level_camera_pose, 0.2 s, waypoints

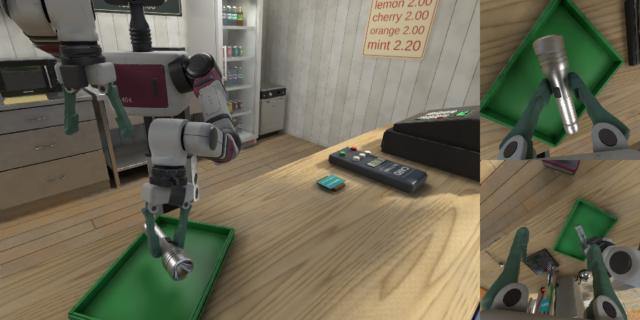R -274 166 503, 0 100 0, 99 0 -10, 100. L -139 367 402, -5 93 -36, -77 -26 -58, 29. Camera 1342, 0 42 91, 100 0 0
R432541376500600500599500490100 L465592350495593464423474442029

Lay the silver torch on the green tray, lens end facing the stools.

R431541376 L465595350496593464423474441000
